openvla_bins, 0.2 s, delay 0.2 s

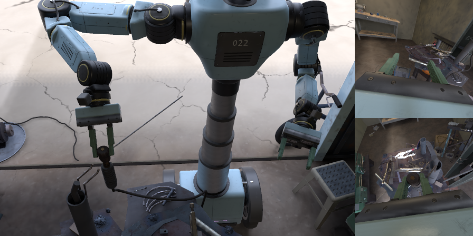R -193 89 820, 12 99 -5, -99 12 -10, 30. L 360 130 966, -41 74 -54, -91 -31 27, 75. Camera 989, 0 -68 -73

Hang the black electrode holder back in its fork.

119 135 121 127 126 126 0 128 128 128 128 128 128 175
